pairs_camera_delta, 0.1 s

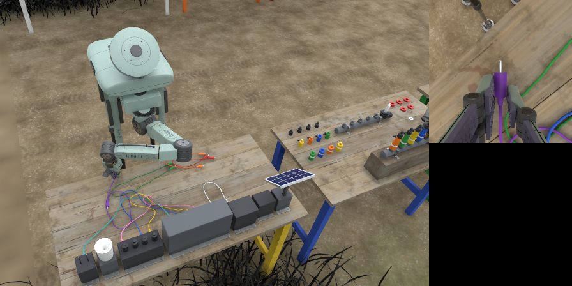R -530 171 1930, -7 55 83, 95 29 -11, 14. Base. Camera 2399, 7 -70 -71

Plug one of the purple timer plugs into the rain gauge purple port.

position x=-22 y=-1 z=-8 rotation rx=+1.3 ry=-13.0 rz=-13.1 grip=-14
